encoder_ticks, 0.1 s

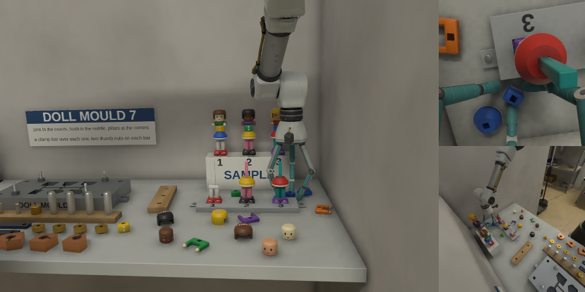R joints 42 79 -84 74 93 -47 -41, 341 -713 13, 0 0 -100, 83 55 0, 33, tips 0 -23 199, 20 11 199, -20 11 199. Torso joints 532. Base. Camera -541 -339 344, 96 -20 -20, -21 -98 -3
2522,2952,1088,2890,3111,1512,1587,33,0,-23,199,20,11,199,-20,11,199,532,0,0,2048

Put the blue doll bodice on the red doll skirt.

2522,2952,1088,2891,3110,1513,1588,28,0,-19,199,16,9,199,-16,9,199,532,0,0,2048
